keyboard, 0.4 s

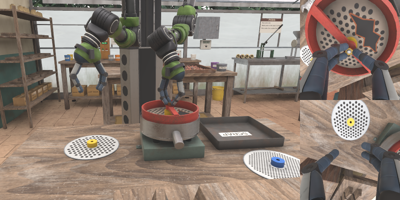R -212 156 766, 0 100 0, 83 0 56, 50, tips 0 -34 146, 12 33 147, -12 33 147. L 78 220 815, -6 100 5, 77 8 -63, 9, tips 0 14 145, 12 -12 146, -12 -12 146. Base. Camera 1189, 0 26 97, 100 0 0

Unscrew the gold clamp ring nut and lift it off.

L> r1 w2 q51 x9 thumb 0 -3 -2 index 0 2 -1 middle 0 3 0
